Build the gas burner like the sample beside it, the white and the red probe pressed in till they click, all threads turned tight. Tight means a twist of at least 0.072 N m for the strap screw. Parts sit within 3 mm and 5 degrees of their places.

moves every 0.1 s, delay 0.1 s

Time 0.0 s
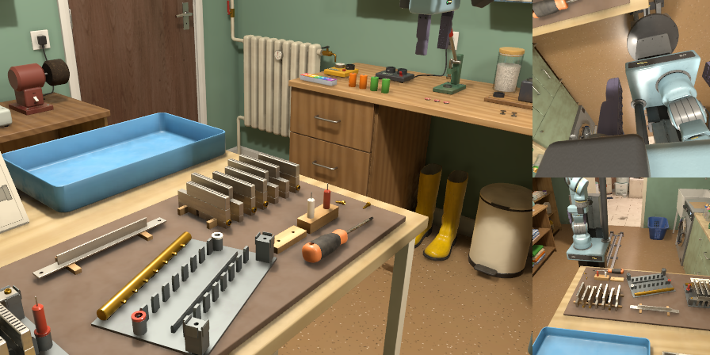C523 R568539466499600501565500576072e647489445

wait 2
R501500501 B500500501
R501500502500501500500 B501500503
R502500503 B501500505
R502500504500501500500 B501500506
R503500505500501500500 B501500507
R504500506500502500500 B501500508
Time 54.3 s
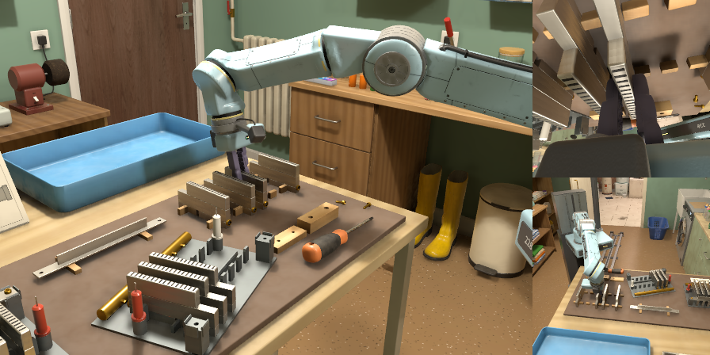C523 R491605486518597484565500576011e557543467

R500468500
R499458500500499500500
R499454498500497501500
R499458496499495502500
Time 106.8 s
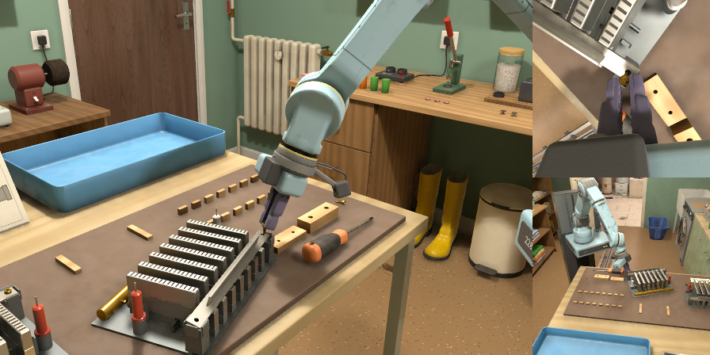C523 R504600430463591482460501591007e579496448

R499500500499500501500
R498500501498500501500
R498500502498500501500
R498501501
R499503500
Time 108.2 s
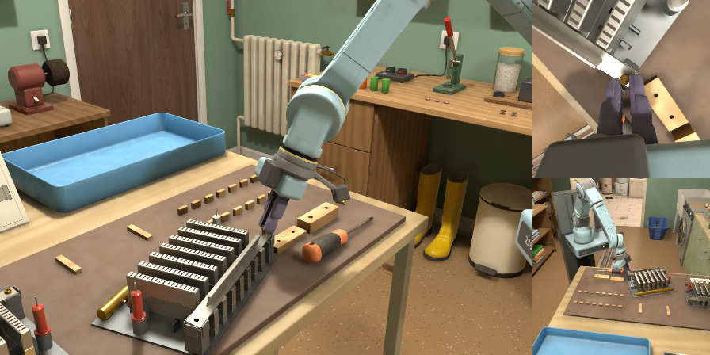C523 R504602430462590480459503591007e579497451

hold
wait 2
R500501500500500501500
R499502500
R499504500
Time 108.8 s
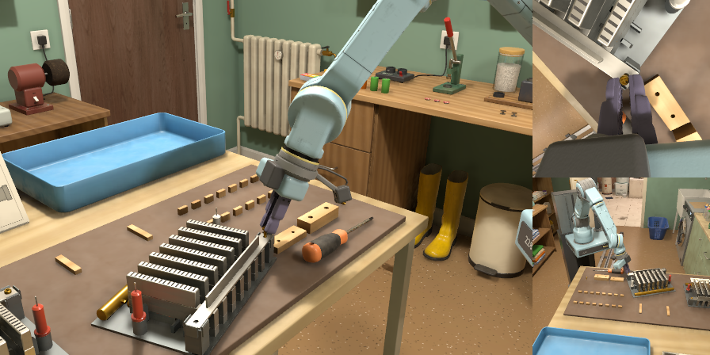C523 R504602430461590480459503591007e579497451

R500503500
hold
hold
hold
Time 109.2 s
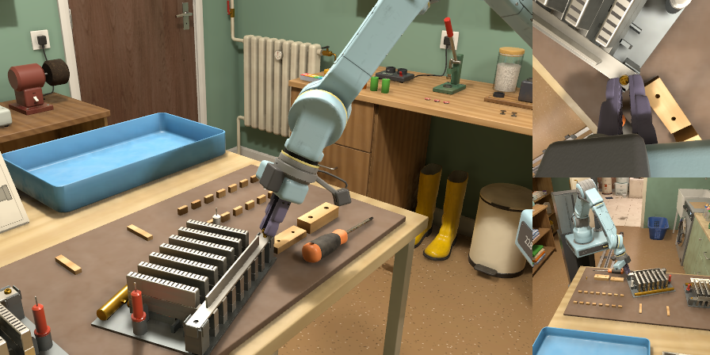C523 R504603430461590480459502591007e578498451

R500500500501500500510
R500500500501500500505
R500500499500500500500
hold
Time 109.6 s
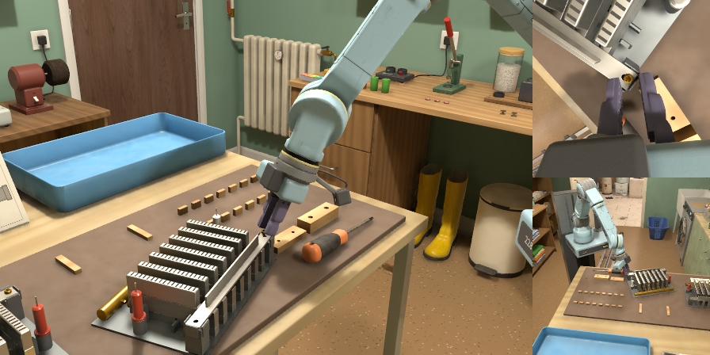C523 R504603430461590481459502591017e578497451

hold
hold
R501498499
R501494499
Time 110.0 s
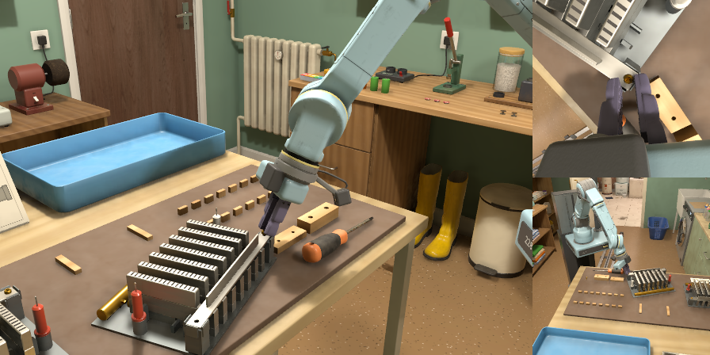C523 R504603430461590481460502591013e578498451

R501490501500501499500
R506490509499504497500
R512494518498509495500
R522500531498515491500
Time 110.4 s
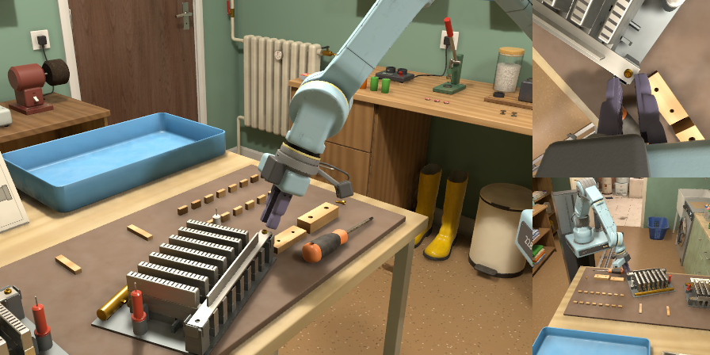C523 R506599431462591481462503593013e581495451

R529504540497521487500
R534507547498525486500
R535508548499526486504
R535508548500526486500
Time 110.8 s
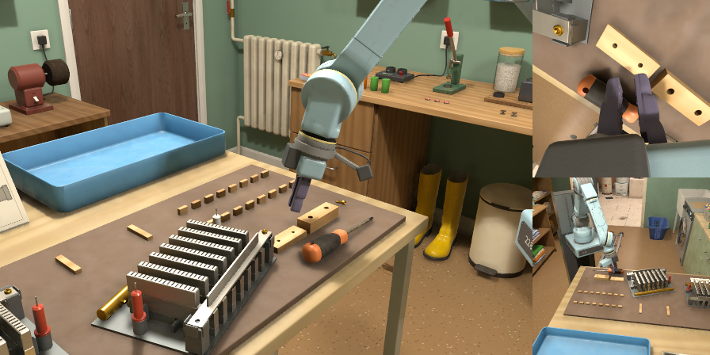C523 R517601448473596488492511599013e585491453

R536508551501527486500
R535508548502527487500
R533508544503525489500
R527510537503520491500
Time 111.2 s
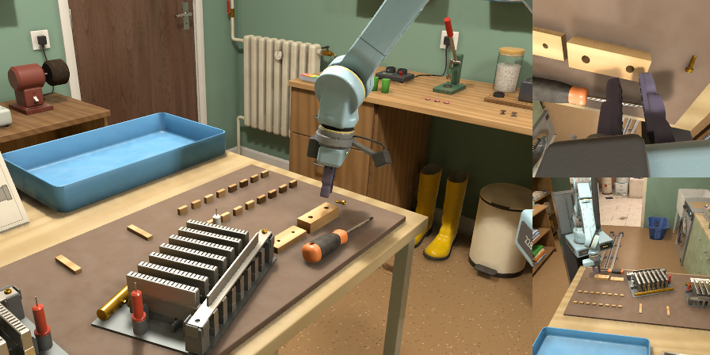C523 R532604469490599496534508594017e586491454

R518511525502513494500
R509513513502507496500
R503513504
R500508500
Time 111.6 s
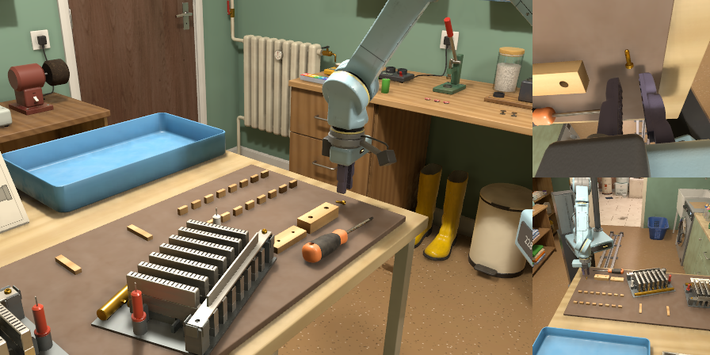C523 R541609481499600500555500584017e584493456

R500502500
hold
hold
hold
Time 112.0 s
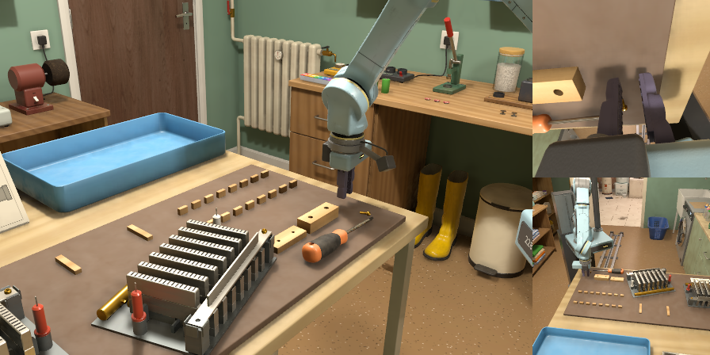C523 R541611481500600501555500584017e582495456

R504500495500501500500
R509499489500502500500
R516498480500503501500
R521499475500504500500
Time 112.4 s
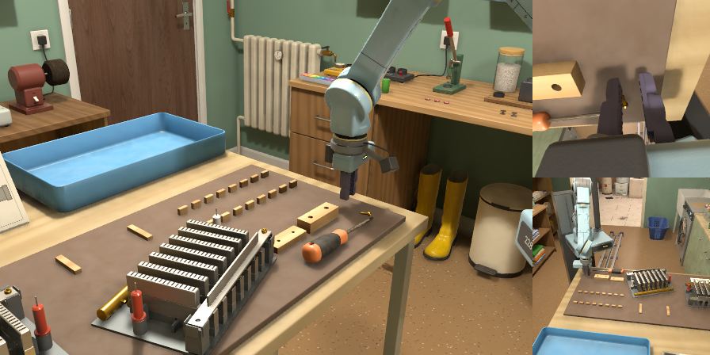C523 R543611479500600501556500583017e583493454

R519499477500503500500
R513500484500502500500
R507502492
R502503497
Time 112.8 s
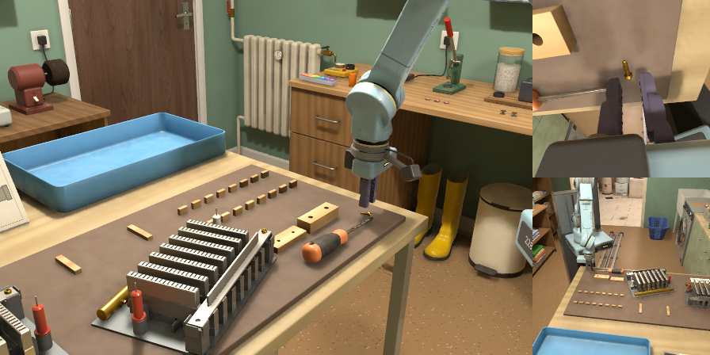C523 R551611470499600501560500580017e587489450

R500502500
hold
hold
hold
R500509501
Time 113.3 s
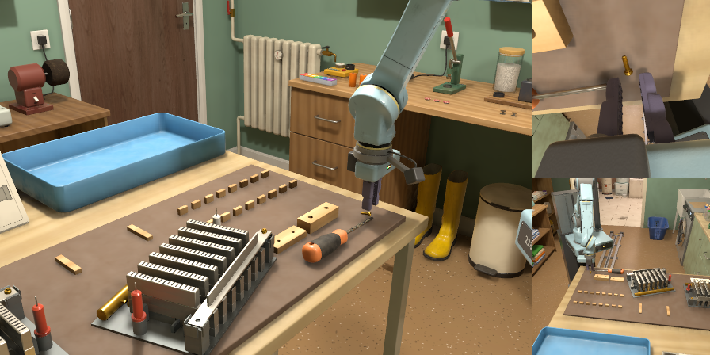C523 R551611469499600501560500580017e587489449

R501516501
R501513501
R501505500
hold
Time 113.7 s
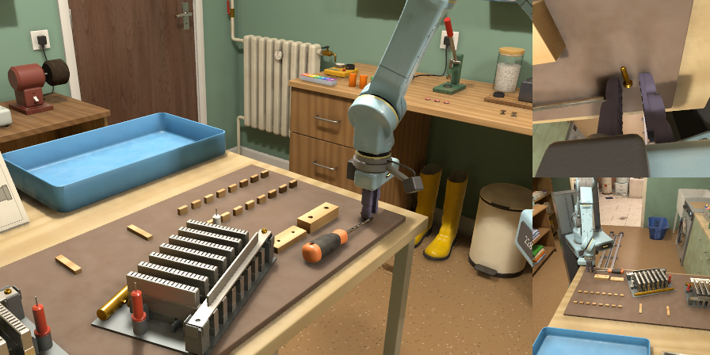C523 R551616470499600501560500580017e584492451

R500501500
R500500500500500500483
R500500500
hold
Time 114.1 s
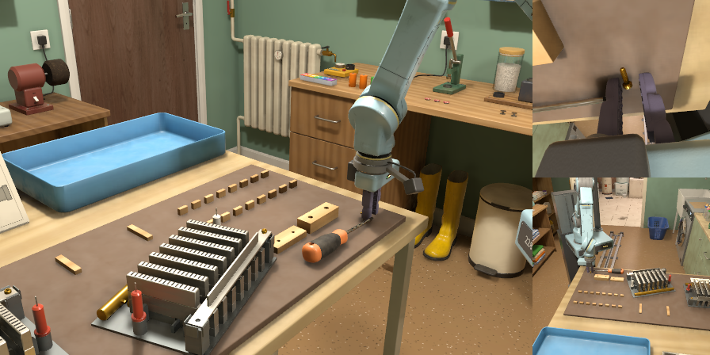C523 R552616470499600500560500580017e584492451

hold
hold
hold
hold
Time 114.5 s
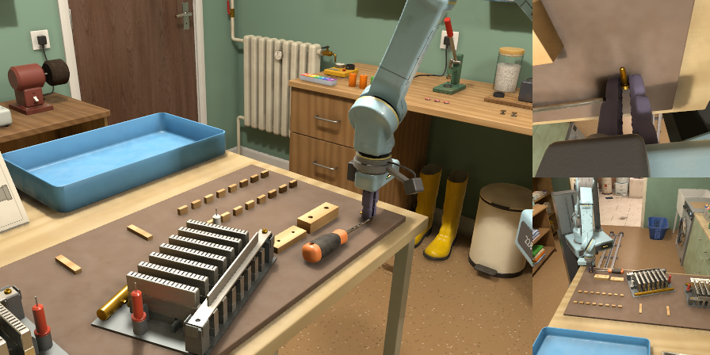C523 R552616470499600501560500580008e584492451

hold
hold
hold
R500494500
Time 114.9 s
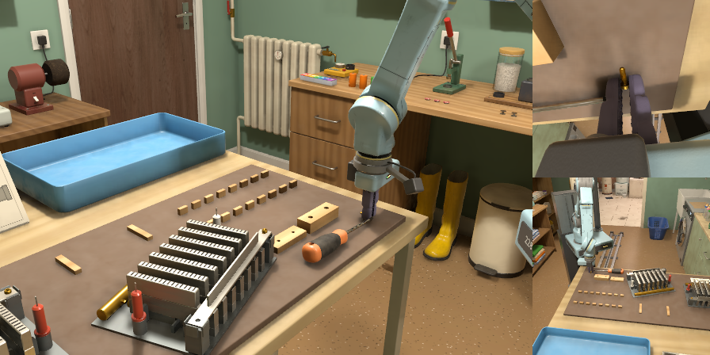C523 R552616470499600501560500580007e584492451

R499488501500497500500
R497488503500489500500
R495494505500479500500
R492499508499467500500
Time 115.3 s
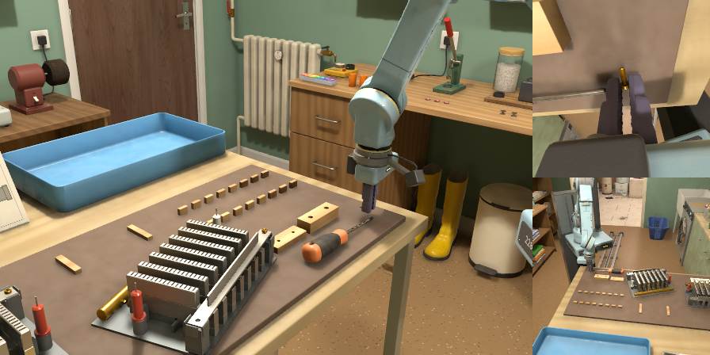C523 R551613470499600501554500584007e586490451

R490502511500459500500
R490503512500459500500
R491504509500463500500
R494505507500473500500
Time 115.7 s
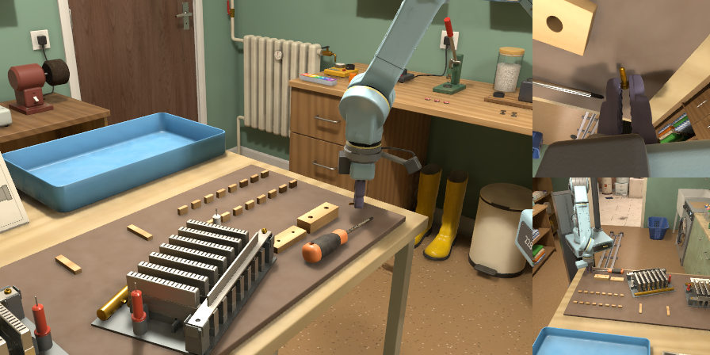C523 R547613474499600500501500600007e586492459

R496505504500485500500
R499505501
R500505500
R500504500
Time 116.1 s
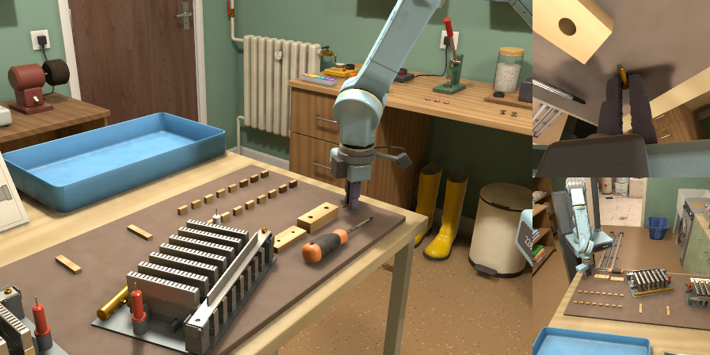C523 R545615477500600500473500596007e585494464

R500503500
hold
hold
hold
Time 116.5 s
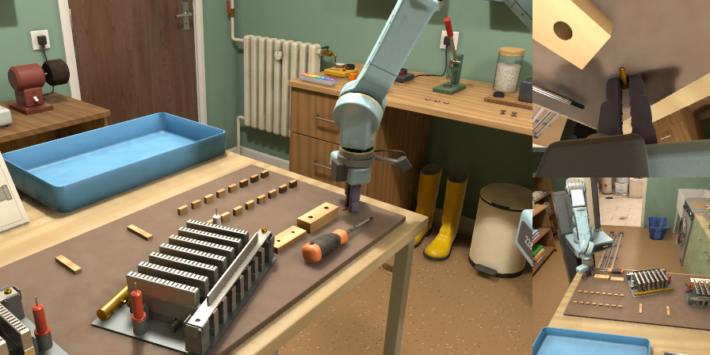C523 R545616476499600500474500596007e584495464

hold
R500500500500499500500
hold
hold
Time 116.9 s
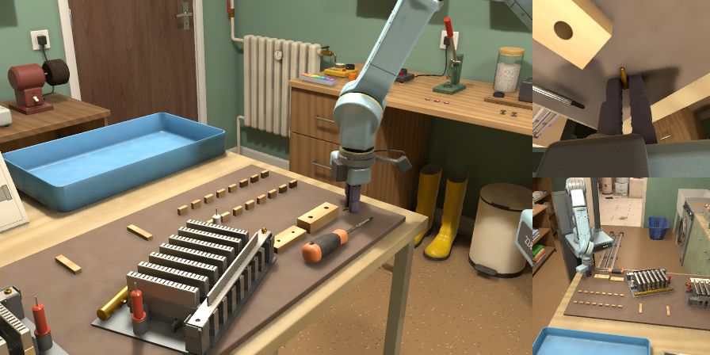C523 R545616476499600500473499596007e584495464

hold
hold
hold
hold
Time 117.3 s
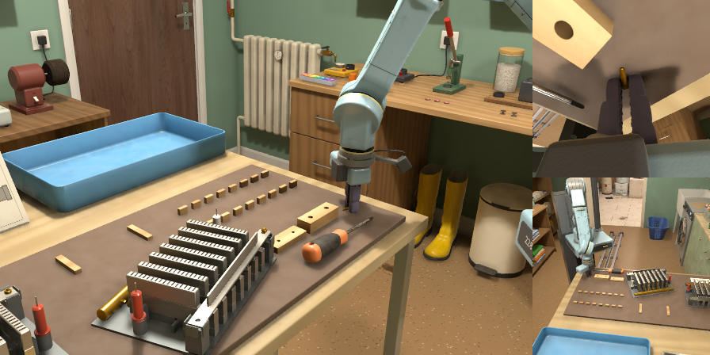C523 R545616476499600500473499596007e584495464

hold
hold
hold
hold
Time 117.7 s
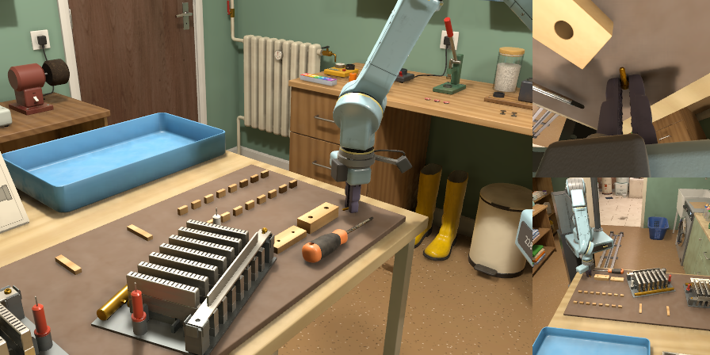C523 R545616476499600500473499596007e584495464

hold
hold
hold
hold
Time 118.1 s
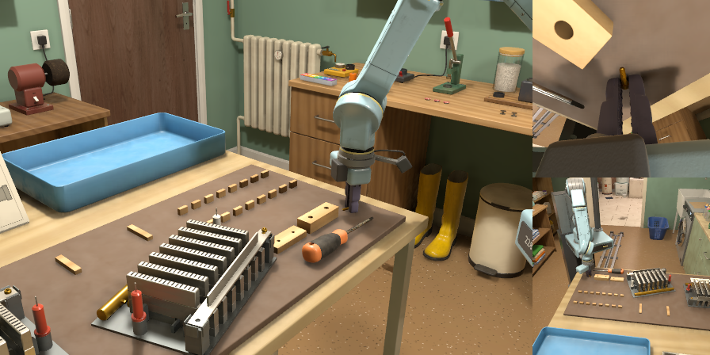C523 R545616476499600500473499596007e584495464

hold
hold
hold
hold
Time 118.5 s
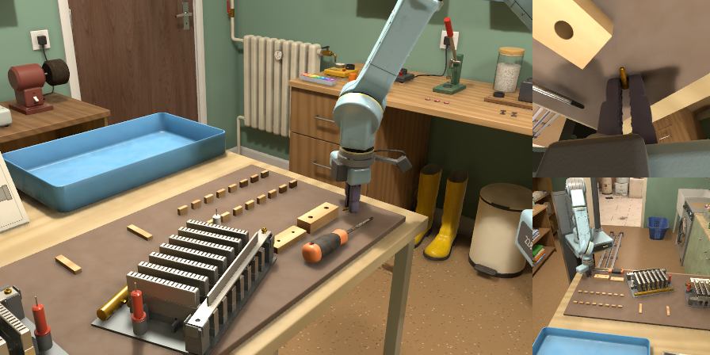C523 R545616476499600500473499596007e584495464

hold
hold
hold
hold
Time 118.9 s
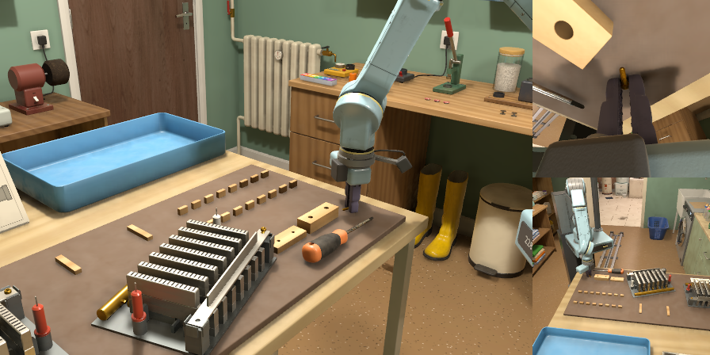C523 R545616476499600500473499596007e584495464

hold
hold
hold
hold
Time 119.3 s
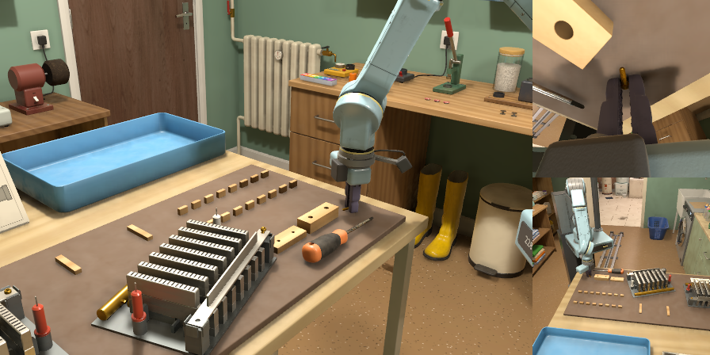C523 R545616476499600500473499596007e584495464

hold
hold
hold
hold
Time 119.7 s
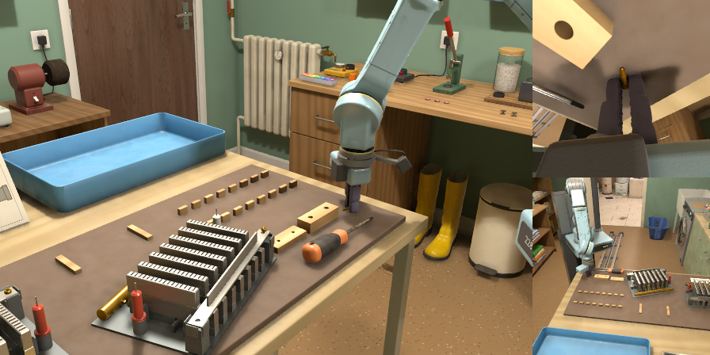C523 R545616476499600500473499596007e584495464

hold
R500500500500500500510
R500500500500500500509
hold
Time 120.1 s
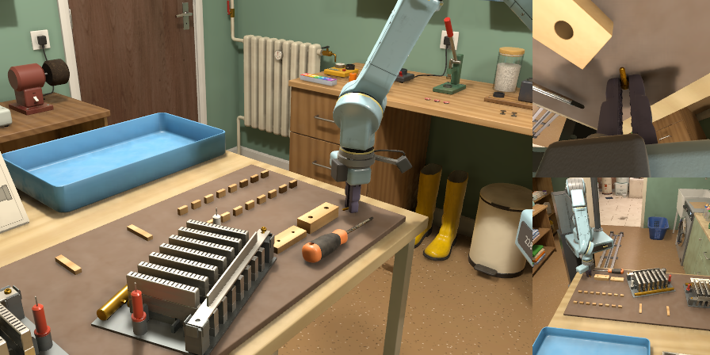C523 R545616476499600500473499596009e584495464

hold
hold
R500499499
R501498498
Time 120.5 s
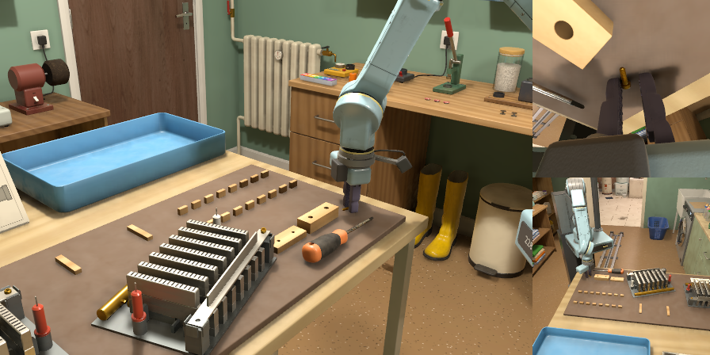C523 R545616476499600500473499596017e584495464

R501494498
R500489499500502501500
R499488500499508502500
R499491500498516504500
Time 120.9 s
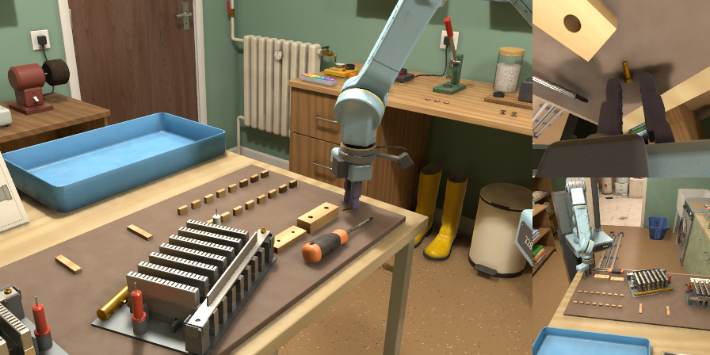C523 R545613476499600500474499597017e586493463

R499495501497527506500
R499497502496535508500
R499498502494539508500
R499498502492541508500
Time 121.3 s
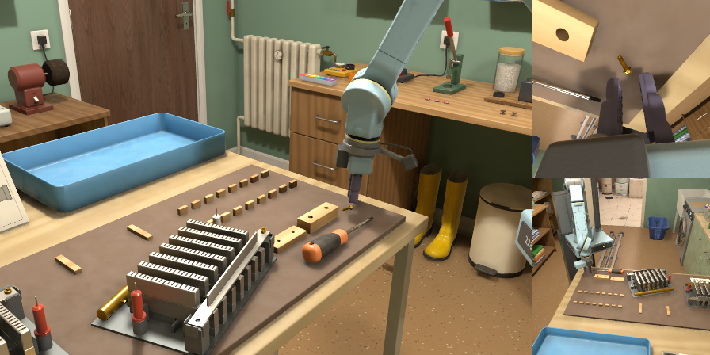C523 R545611476490599498512503599017e590490463

R499499501490541508500
R498499501488541508500
R498498502487540508500
R499498502486539507500
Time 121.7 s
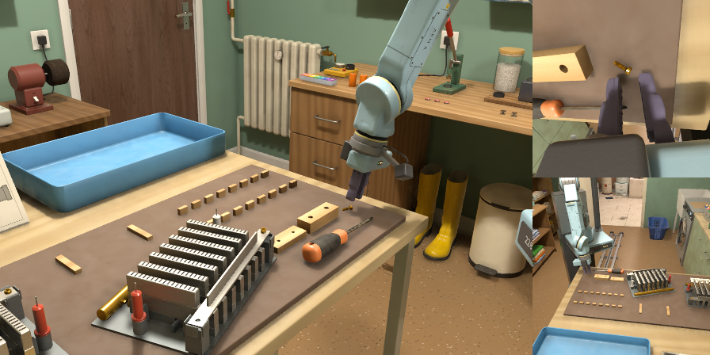C523 R544610477475597494566522571017e594489470

R499498501484538507500
R499498501483536506500
R499498502482535506500
R499498501481535506500
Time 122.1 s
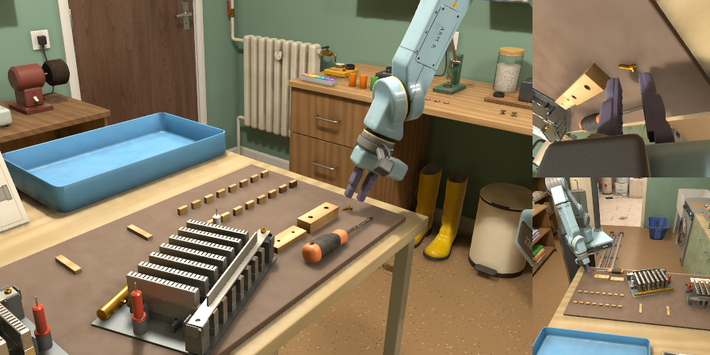C523 R544609478461591491590540517017e603491487

R499497502479534506500e533530555
R498498501477535506500
R498498501475535505500
R499497501474533505500
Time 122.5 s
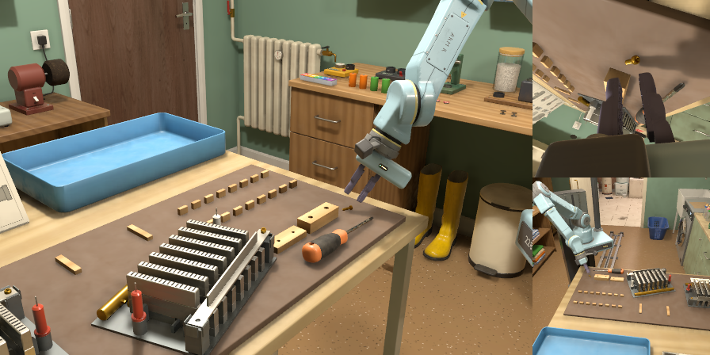C523 R543608478447584488578543455017e617504511

R499497501473533504500
R499498501473530504500e530557537
R499500500476525504500
R500502501482518503500
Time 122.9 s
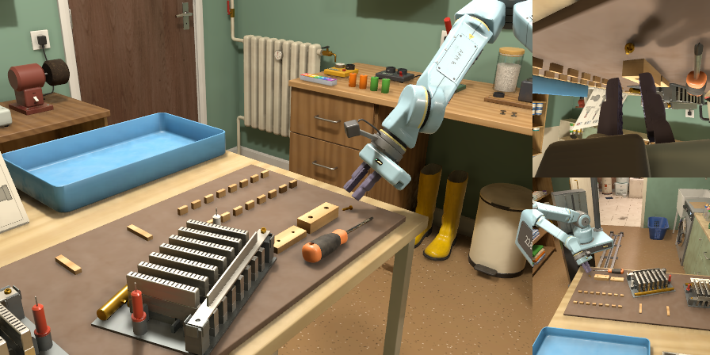C523 R543607479435575484542518411017e630526529

R499505500489510501500
R499508500496504500500
R500506500499501500500
hold
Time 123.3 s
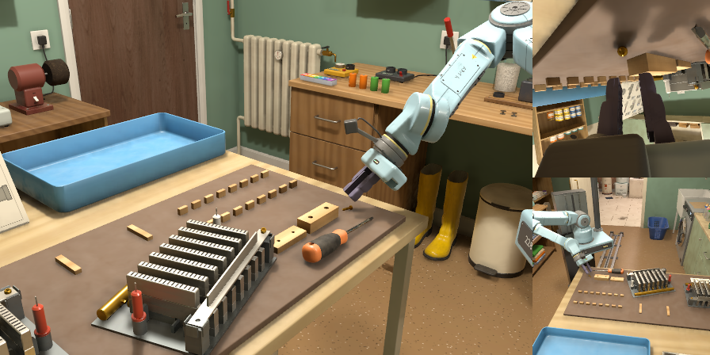C523 R543609479431570483525502403017e634539535

hold
R500501500
hold
R500502500
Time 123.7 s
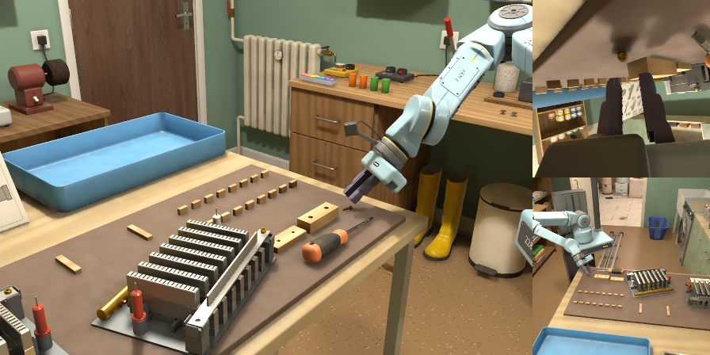C523 R543610479431570483525501403017e634540536

R501504501500499500500
R501509501
R501513500
R500511499
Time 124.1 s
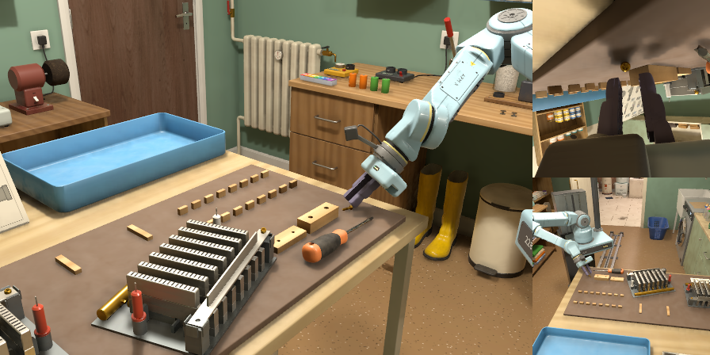C523 R543613479431570483526501403017e635542536

R500507499
hold
R500501500500499499483
hold
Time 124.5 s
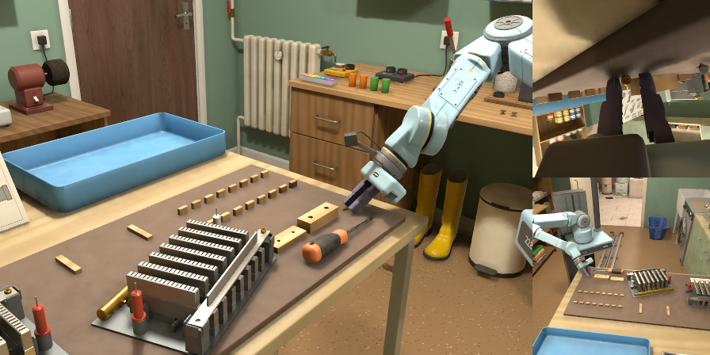C523 R543615479431570482526501403016e634546537

R500501500500500500500
hold
hold
hold
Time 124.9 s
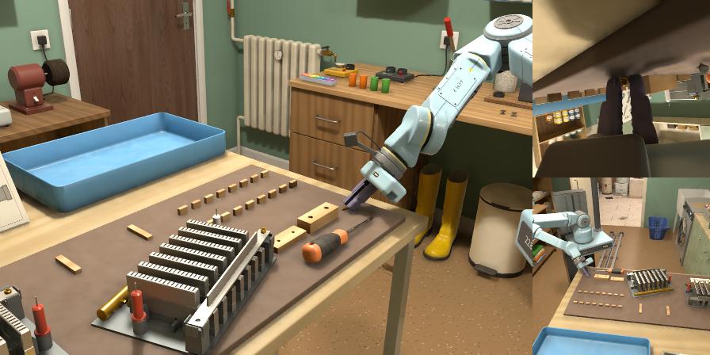C523 R543615479431570482526501404008e634546537

hold
hold
R500490500
R499480498502499500500e499477494
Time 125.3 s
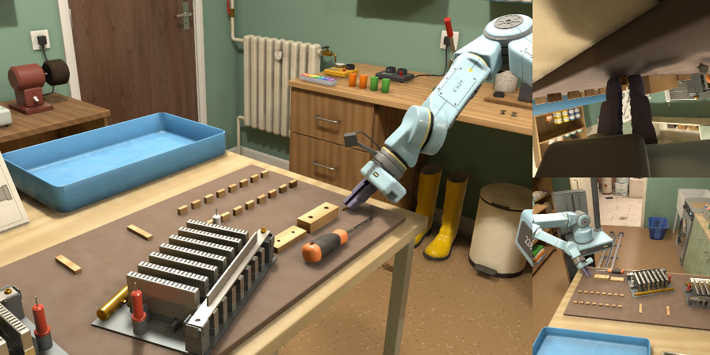C523 R543615479431570482526501403007e634546537

R496478492506494501500e493471491
R490482484511487502500e480470486
R483487472518479503500e464468480
R478492464523473504500e452469473
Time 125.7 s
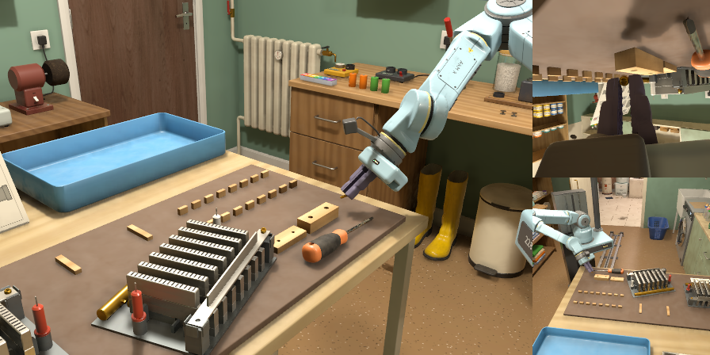C523 R540606474432571481539514409007e630534533

R475495460525470505500e448469467
R475495459525468505500e450468461
R474494457526467506500
R474494458525468506500
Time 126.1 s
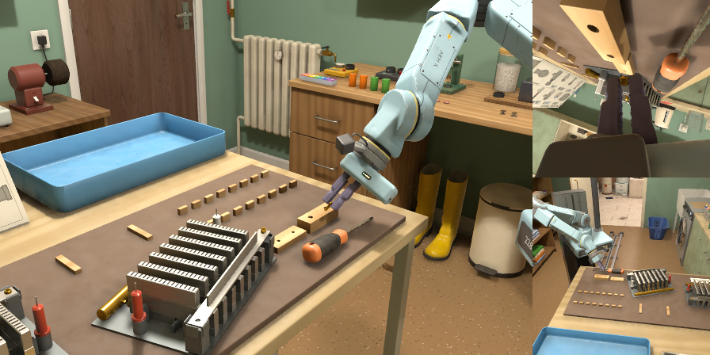C523 R529603456436574478572547448007e609520518

R475495459524468506500
R475495459524467507500
R475495459523467507500
R475495459523467507500
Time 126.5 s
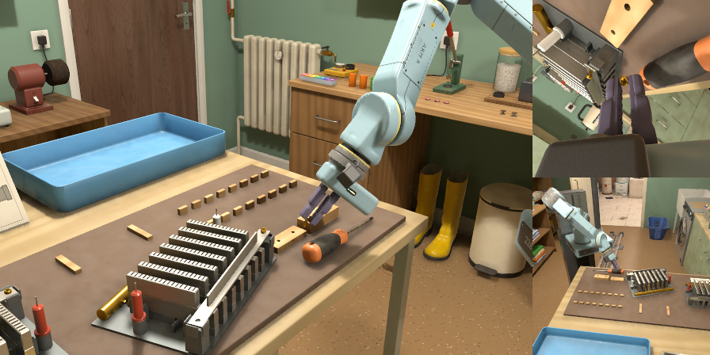C523 R518601437440576475577564508007e591507495

R475494458523466508500
R476494460522467508500
R476495460521467508500
R475495458521466509500
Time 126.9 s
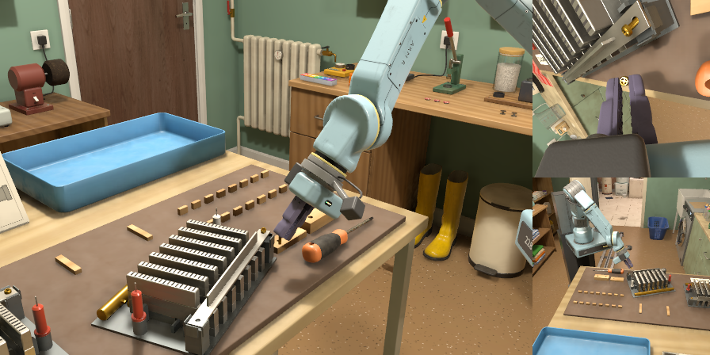C523 R507598419444578471549559564007e582499467

R475495458521466510500
R474494458521465510500
R475495459520466510500
R475495459519466511500
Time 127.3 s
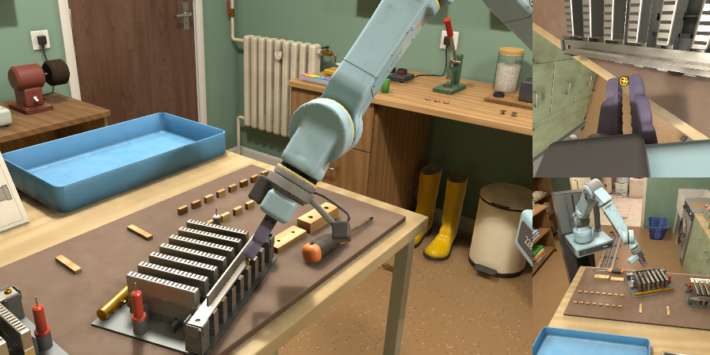C523 R496596400449580468499537593007e576499442

R475495458519465511500
R476497460517467511500
R481501468514473509500
R487507479509482506500
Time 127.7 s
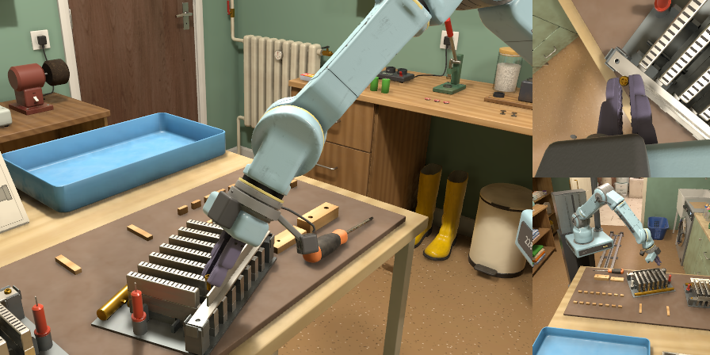C523 R486594382453581465448507585007e572505428

R493512488505490504500
R497517496
R500512499
hold
